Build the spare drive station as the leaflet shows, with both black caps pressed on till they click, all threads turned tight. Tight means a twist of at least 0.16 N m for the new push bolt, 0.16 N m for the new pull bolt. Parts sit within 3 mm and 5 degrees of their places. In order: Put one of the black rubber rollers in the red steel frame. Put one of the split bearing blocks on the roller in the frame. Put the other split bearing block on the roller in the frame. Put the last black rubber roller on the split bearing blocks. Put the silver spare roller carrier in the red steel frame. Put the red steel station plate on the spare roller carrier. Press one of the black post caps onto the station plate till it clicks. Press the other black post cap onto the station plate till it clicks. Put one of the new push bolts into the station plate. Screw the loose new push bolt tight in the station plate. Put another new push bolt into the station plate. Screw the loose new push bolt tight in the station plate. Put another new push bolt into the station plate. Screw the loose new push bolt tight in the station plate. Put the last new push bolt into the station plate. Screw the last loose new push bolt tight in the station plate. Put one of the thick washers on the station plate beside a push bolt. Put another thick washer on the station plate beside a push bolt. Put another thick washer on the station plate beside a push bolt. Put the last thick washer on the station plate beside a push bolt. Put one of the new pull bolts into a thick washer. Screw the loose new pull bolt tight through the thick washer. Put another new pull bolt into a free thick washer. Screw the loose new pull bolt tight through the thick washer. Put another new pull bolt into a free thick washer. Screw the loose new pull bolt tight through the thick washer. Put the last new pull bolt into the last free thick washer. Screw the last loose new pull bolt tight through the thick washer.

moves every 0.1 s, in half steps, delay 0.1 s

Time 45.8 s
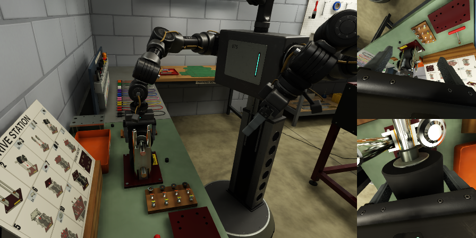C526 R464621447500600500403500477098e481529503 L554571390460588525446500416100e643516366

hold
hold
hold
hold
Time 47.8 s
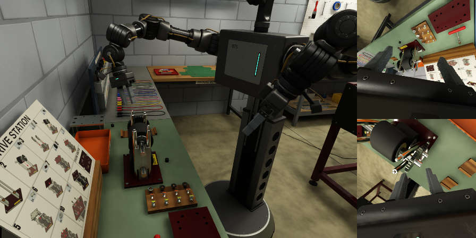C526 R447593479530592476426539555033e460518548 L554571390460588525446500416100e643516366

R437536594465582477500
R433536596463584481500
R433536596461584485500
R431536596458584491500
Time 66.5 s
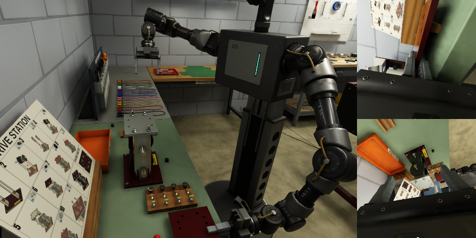C526 R462571525501588453600500503100e475517617 L527653366403502477502600500008e623598385

hold
L500488500500500498500
L500474500500500502500
L500462500500500506500e520486489
L500450502498500512500e526492495
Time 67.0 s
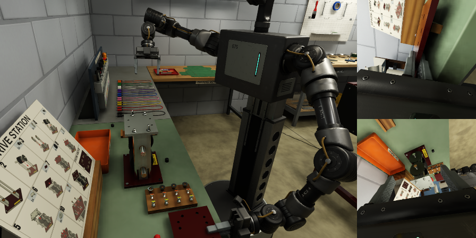C526 R462571525501588453600500503100e475517617 L527653366403504477503600501008e624597384

L500434508495500516500e528494497
L497422520
L493408540
L486396558
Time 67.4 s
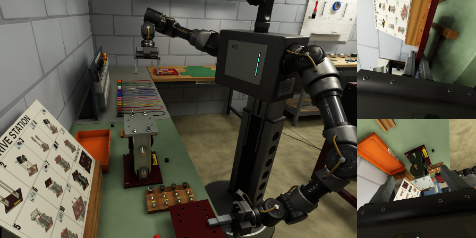C526 R462571525501588453600500503100e475517617 L527646367403502477502600500008e630593381

L483394575
L483394579e502478488
L485396582e494486492
L483396583e488494496
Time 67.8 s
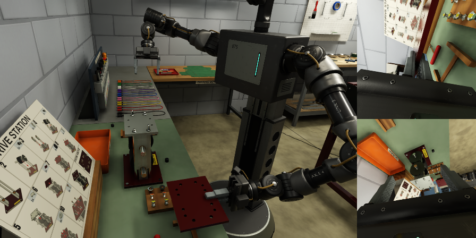C526 R462571525501588453600500503100e475517617 L525627379403502476502600500008e633585376

L479400585e482504501
L475404585e472514507
L469406589e458524513
L465412591e443534518
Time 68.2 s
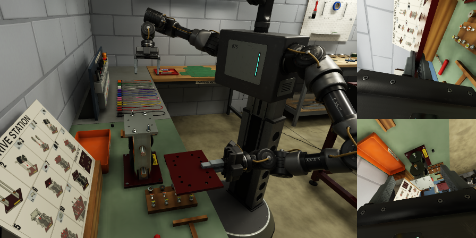C526 R462571525501588453600500503100e475517617 L521610394403502476502600500008e631583375

L457416591e429542528
L449420588e417550537
L439426588e406556551
L433436588e408566567
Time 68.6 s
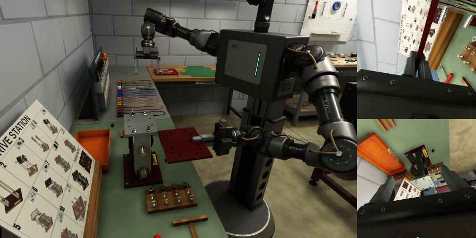C526 R462571525501588453600500503100e475517617 L513596411403502476502600500008e618590379

L427444588e407566579
L421452585e411566591
L417458583
L413466581
